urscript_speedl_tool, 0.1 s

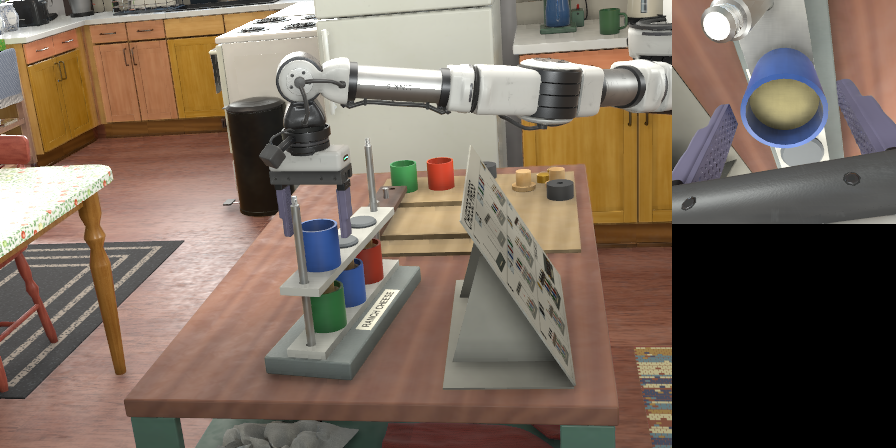R -73 444 1327, 0 100 0, -94 0 34, 79. Base. Camera 1501, -3 31 95, 99 10 0

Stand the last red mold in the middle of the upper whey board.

speedl(in_tool([-0.041, -0.002, -0.187, 0.00, 0.00, 0.00]), a=5)
rq_move(72)
set_base([0.000, 0.000, 0.00])
